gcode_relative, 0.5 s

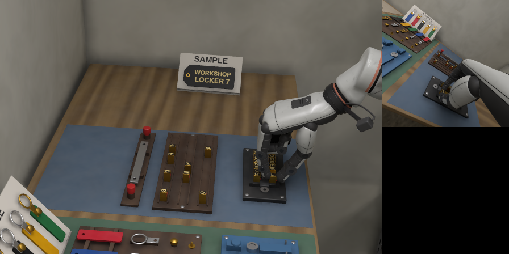R 485 -118 40, 14 6 -99, 95 29 15, 1, tips 22 50 176, 23 80 178, 9 65 89, -14 60 80, -31 59 73. Base. Camera 212 959 799, 34 -79 -51, -91 -41 3

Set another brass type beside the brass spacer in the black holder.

G91 G1 X0.0 Y0.0 Z0.0 A0.0 B0.0 C0.0 S4.4
M100 (thumb) -1.7 -13.8 3.2
M100 (index) -1.6 13.1 3.4
